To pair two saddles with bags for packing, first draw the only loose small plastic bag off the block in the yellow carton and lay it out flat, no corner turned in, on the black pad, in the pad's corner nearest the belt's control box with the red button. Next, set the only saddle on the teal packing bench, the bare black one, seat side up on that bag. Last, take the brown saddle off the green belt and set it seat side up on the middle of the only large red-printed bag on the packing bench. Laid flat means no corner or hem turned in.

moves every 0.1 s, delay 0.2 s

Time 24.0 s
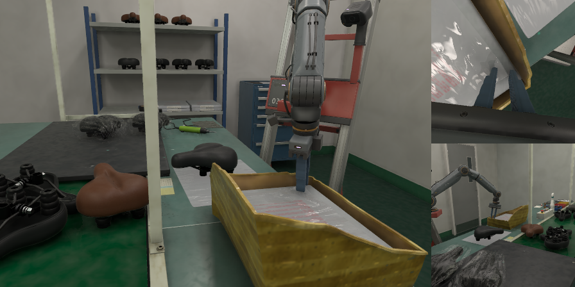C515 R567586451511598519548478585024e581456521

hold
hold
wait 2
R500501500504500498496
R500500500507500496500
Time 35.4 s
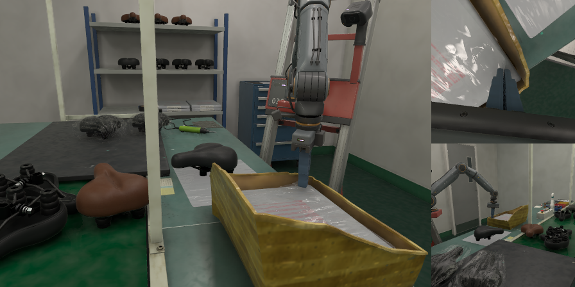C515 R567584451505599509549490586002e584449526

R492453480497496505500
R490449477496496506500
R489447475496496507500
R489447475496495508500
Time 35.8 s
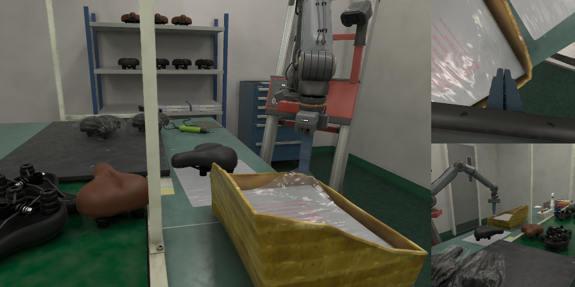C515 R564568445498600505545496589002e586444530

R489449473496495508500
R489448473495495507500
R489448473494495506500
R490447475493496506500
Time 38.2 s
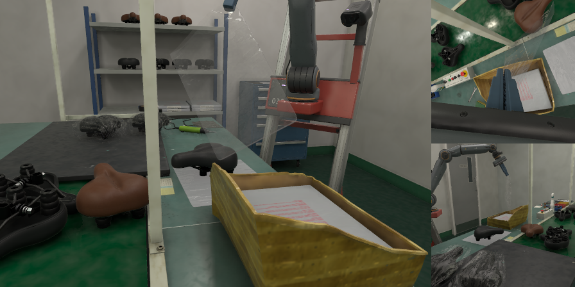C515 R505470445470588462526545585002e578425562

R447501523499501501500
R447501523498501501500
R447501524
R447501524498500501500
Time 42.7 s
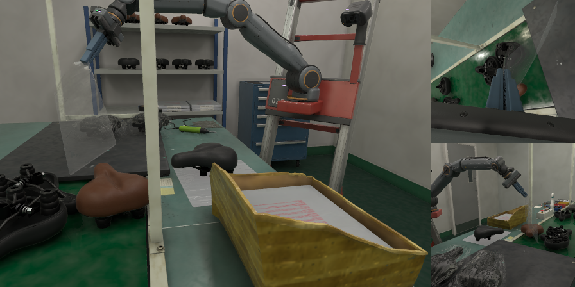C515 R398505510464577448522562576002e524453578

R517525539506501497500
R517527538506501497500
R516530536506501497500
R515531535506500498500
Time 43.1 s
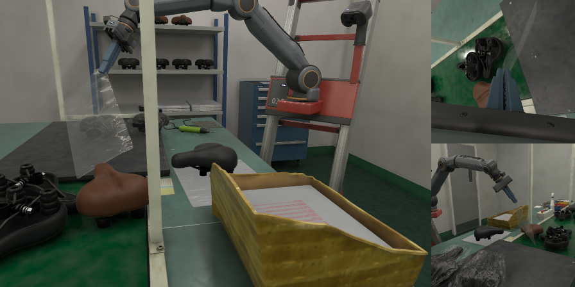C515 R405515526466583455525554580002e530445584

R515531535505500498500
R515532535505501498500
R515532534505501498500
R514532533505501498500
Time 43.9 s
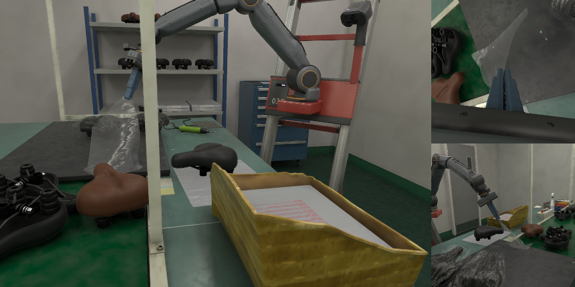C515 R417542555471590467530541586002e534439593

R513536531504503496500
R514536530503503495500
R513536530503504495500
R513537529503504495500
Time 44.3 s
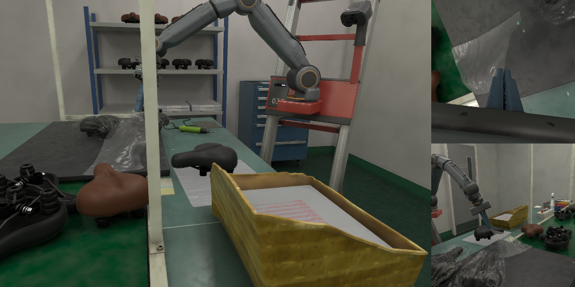C515 R422557568475593473535535587002e533440596

R513538528503504495500
R512538527502504495500
R512539526502505494500
R510539525501505494500
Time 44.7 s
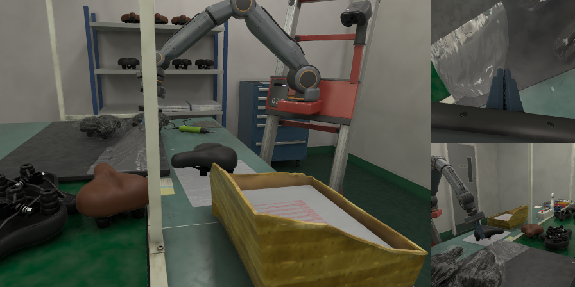C515 R428572579480595477542529586002e528444600

R509539522501504495500
R508535520501504496500
R507527513501503496500
R505518508501502497500
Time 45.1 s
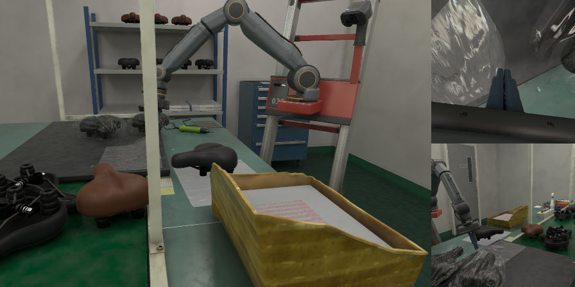C515 R431588589486597479550525583002e522451603

R502508504
hold
hold
hold
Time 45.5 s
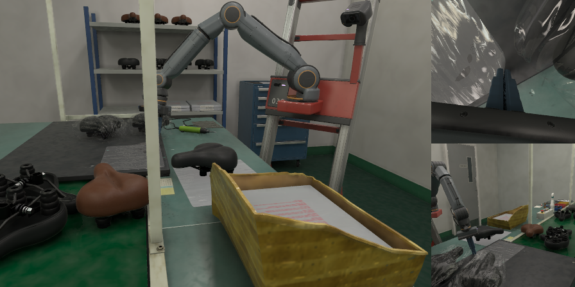C515 R433593591488597480552523582002e520454604

hold
R500500500500500500538
hold
hold
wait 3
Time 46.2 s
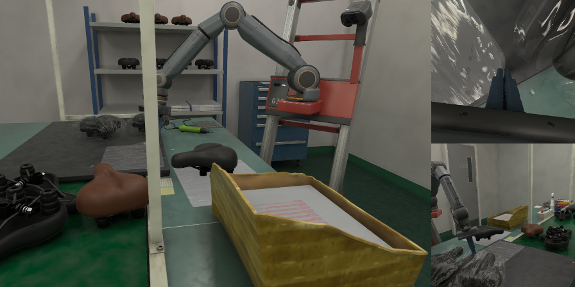C515 R433593591488597480552523582023e520454604

hold
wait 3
R500497500
R501492500
R504485500
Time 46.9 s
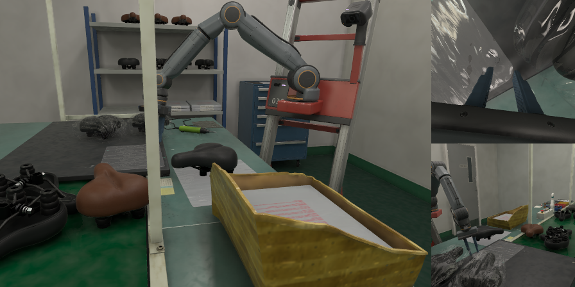C515 R433593591488597480552523582040e520454604

R507478500
R509472500
R511470501
R511473501
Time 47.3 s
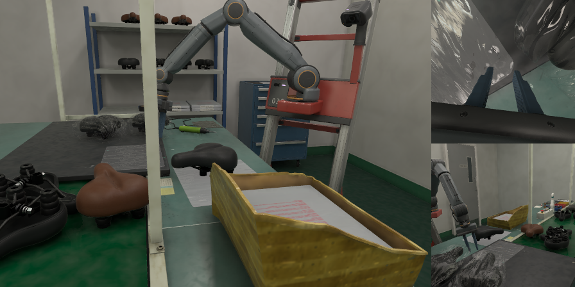C515 R435584591488597480552523582040e525448604

R509480501
R505489500
hold
hold
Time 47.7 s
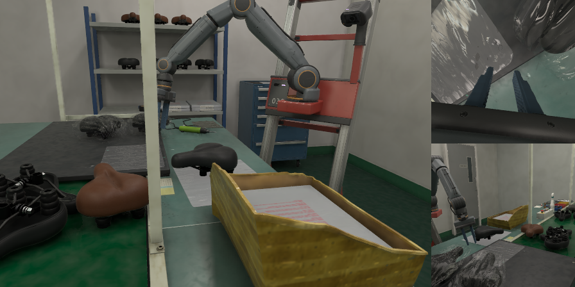C515 R439576592488597480552523582040e530442604

hold
R498504499502500499460
R495509499504500498500
R492518497506500496500
R489525497508499495500
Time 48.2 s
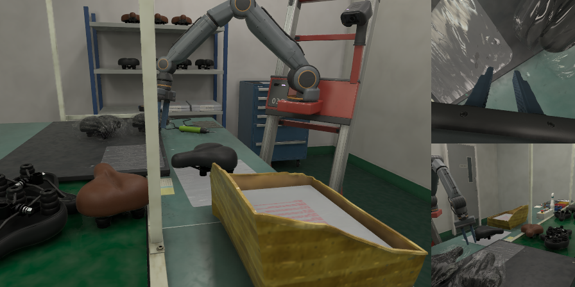C515 R438577591490598483552520583040e529444603

R486530496510499494500
R487529498511499495500
R493524501508499496500
R499518504504500498500
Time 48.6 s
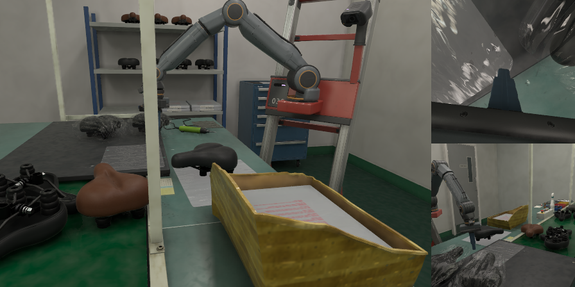C515 R433589590498600496552504585000e519455598

R502513507
R504510507501500500500
R505508508
R504506507
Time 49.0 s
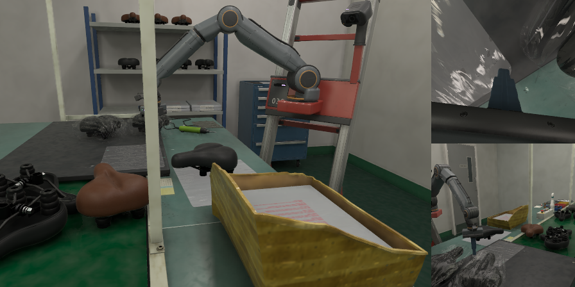C515 R433595592500600500552500585000e516459598

R502506505
R501505502
R501503500
R501503500
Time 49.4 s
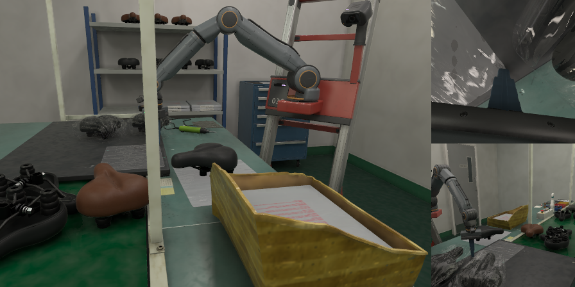C515 R434597594500600500552500586000e516459598

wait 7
R501502500
R501497500
R501489500
R503477500
R506469501
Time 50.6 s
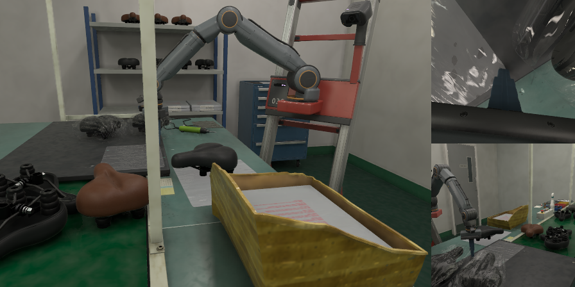C515 R434595594500600500552500586000e516458598

R510464501
R514464501
R513471500
R509481500
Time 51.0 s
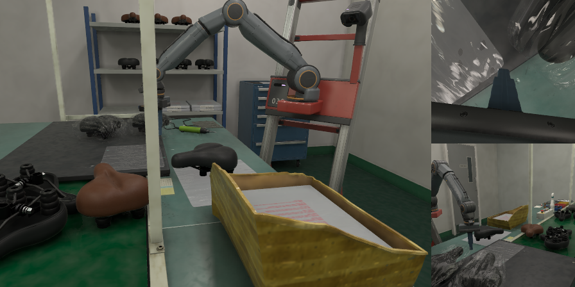C515 R438582595500600500552500586000e524449599

R504492500
hold
hold
hold
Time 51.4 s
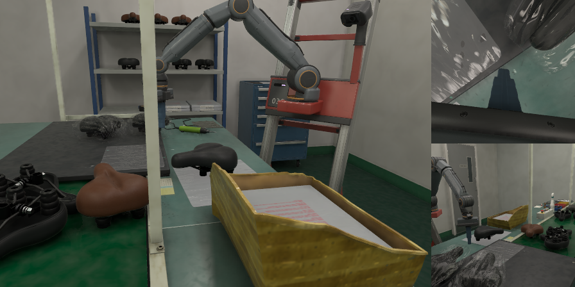C515 R441577595500600500552500586000e527445599

R500494498500500500540
R501487494500500501540
R502481489501499503540
R502481485504497506540
R502488483506495510540
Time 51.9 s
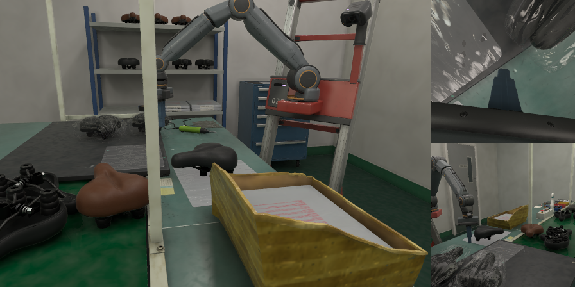C515 R441573593499600500552500586000e530443598

R501497481507493514540
R501503481506492516540
R501503478503491517540
R501503477500490517529
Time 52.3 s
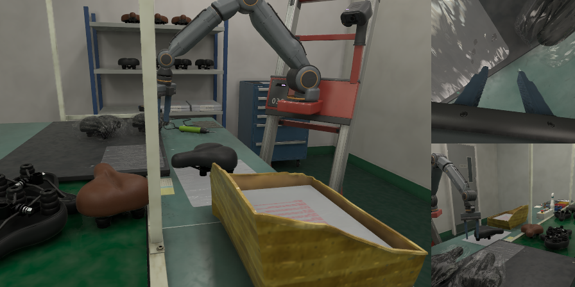C515 R442570586483598508545500589079e538436592

R502503476498490517500
R503503474495489516500
R504503474492489514500
R503502480492492509500
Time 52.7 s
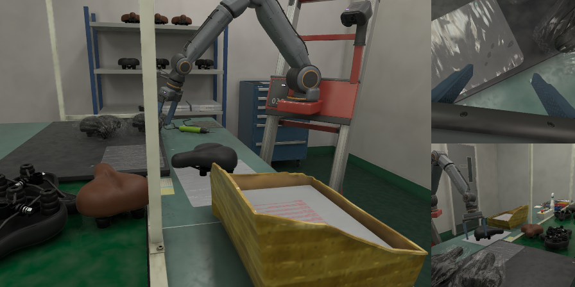C515 R442571577459591504531509595117e545432590

R502501487494495505500
R500501492496497504500
R501501492496497503500
R503502490496497503500
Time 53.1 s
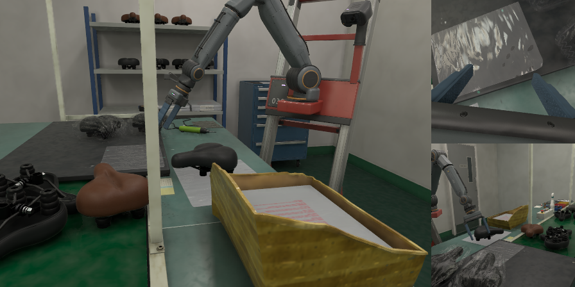C515 R443572569448585491519522596117e546431590

R503502490496496502500
R502502489494495502500
R503502482489493504500
R506502476485491504500
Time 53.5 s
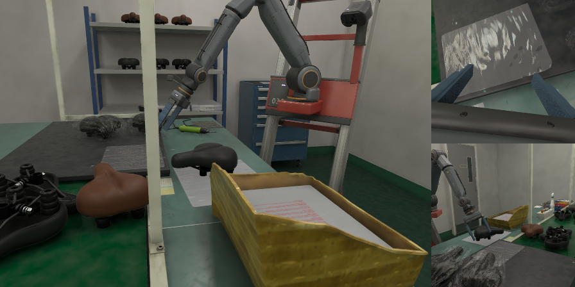C515 R444572566445582485514527595117e546431591

R507502474483490503500
R507502475482490502500
R507502476482490500500
R508502476482490499500
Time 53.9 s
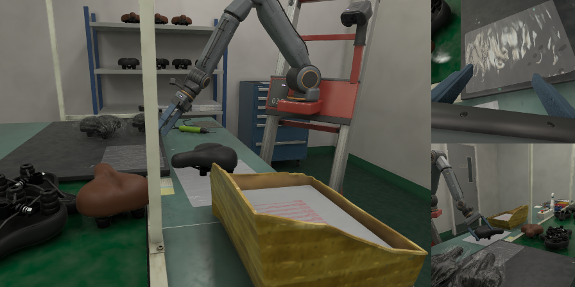C515 R445573556444573461500547588117e542433594

R508501477483490498500
R508501479483490497500
R507500480483489496500
R508501480484489495500
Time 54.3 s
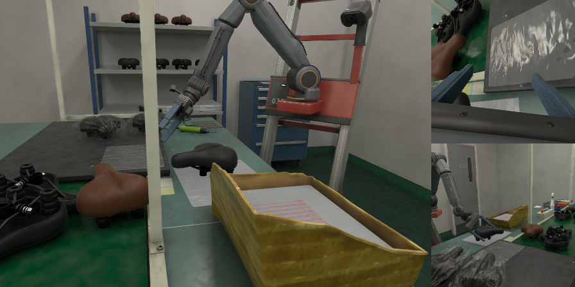C515 R449574546452562437490567574117e533440597

R508500480484488495500
R508500482485488494500
R508501484486487494500
R509500483487486494500
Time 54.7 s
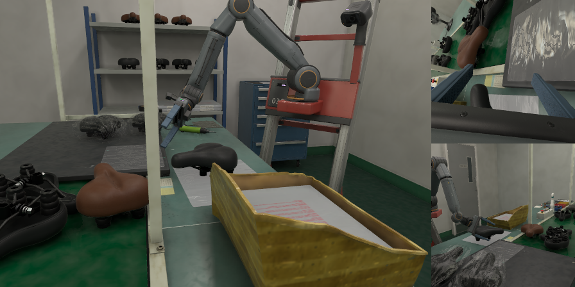C515 R452574538468547418484583554117e524449599

R509500483487485494500
R509500484488485494500
R509501486490485494500
R509500486491484494500
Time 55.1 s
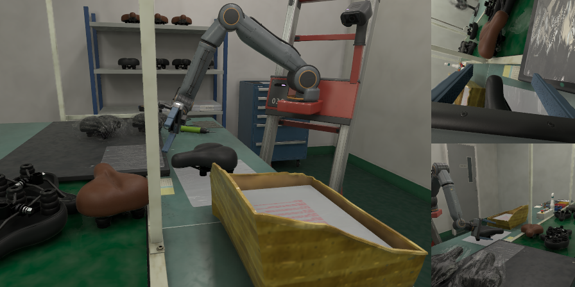C515 R455574531490533406483592534117e514461600

R509500487491483495500
R509501487492482495500
R509501488494482496500
R508501489495481496500
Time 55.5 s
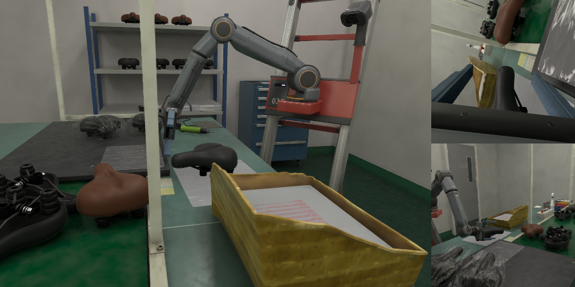C515 R459574525514521403485597518117e507475597

R508501490496481497500
R508502489497481497500
R509502488499481498500
R509503487500483499500
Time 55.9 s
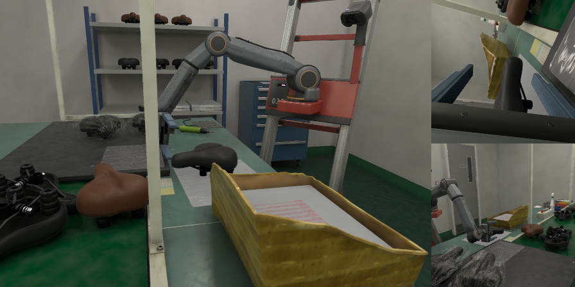C515 R462575521541513410486599508117e502489591

R508503488499488500500
R505503490499493501500
R502501494
hold
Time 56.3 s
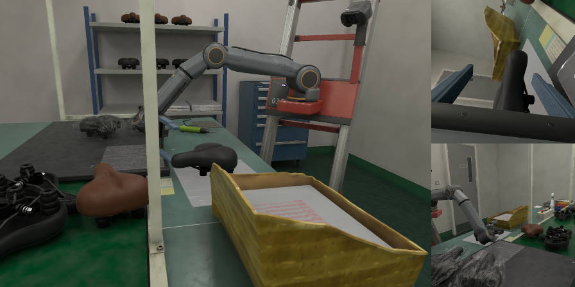C515 R466576515560512421486599504117e501498585

R500500500
hold
R501500498
R505501494
R511503486
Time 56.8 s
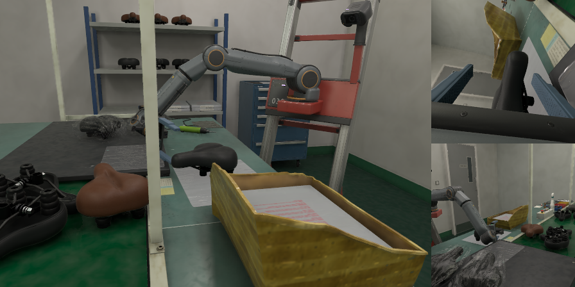C515 R466576514561512421485599504117e501498584

R520505476
R526505469
R527505468
R523505472
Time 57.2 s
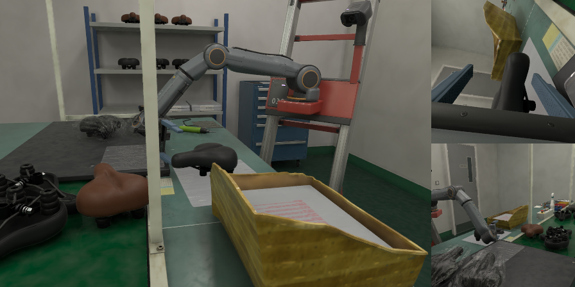C515 R472578507561512421485599504117e503495579

R516504480
R510502488
hold
hold
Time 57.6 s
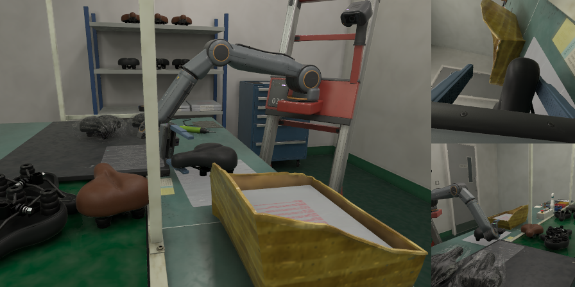C515 R481580497561512421485599504117e505493573

hold
hold
R500500500500501500460
R500500500500501500460
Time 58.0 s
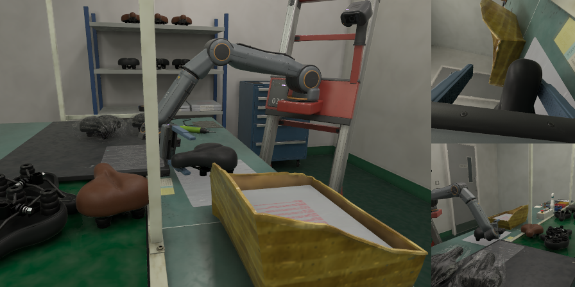C515 R481580496560512421485599504117e505492573

R500500500500500500460
hold
hold
hold
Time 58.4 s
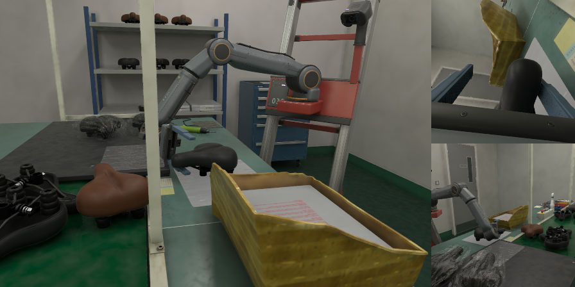C515 R481580496560512421485599504117e505492573

hold
hold
R500499500500500500460
R500499500500500500460
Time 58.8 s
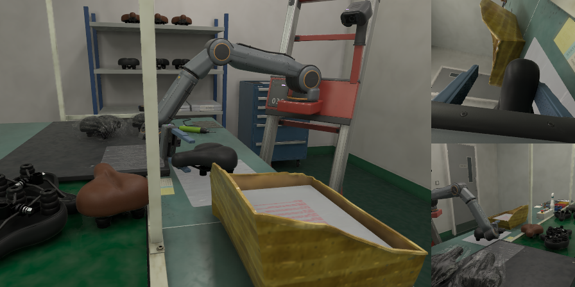C515 R481580496560512421486599504077e505492573

R500499500500500500460
R500499500500500500460
hold
R500500500500500500460
R500500500501500500490
